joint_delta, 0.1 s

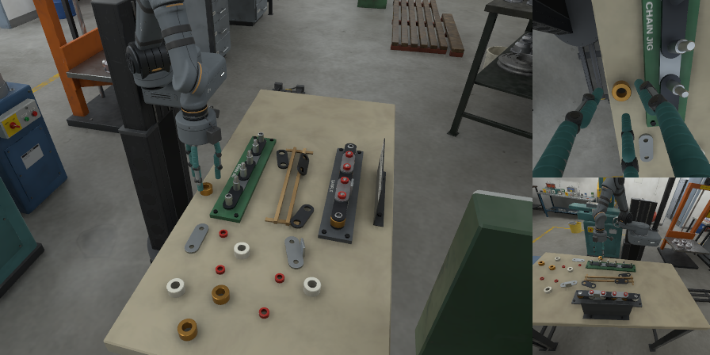R joints 97 -56 26 129 -7 29 6, 259 -344 903, 0 0 -100, 81 58 0, 62. Torso joints 774. Base. Camera 652 -1127 1581, -21 76 -62, 97 26 -1

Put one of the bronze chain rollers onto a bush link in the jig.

R500500516501505481505491
